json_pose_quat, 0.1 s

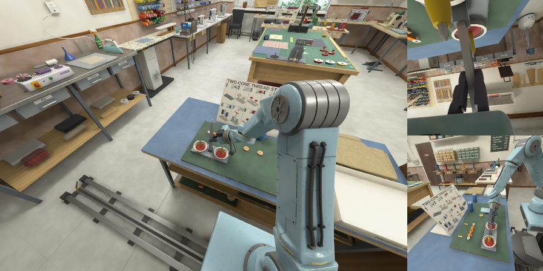R 453 360 135, 0 82 -57, -100 0 -1, 11. Base. Head 23 48. Camera 13 216 675, 62 26 -74, 39 -92 0
{"arm": {"position": [0.453, 0.360, 0.135], "rotation": [0.330, -0.630, 0.624, 0.326], "gripper": 0.011}, "base": [0.000, 0.000, 0.000], "head": [0.404, 0.833]}

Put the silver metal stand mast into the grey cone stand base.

{"arm": {"position": [0.452, 0.360, 0.135], "rotation": [0.330, -0.630, 0.623, 0.325], "gripper": 0.021}}
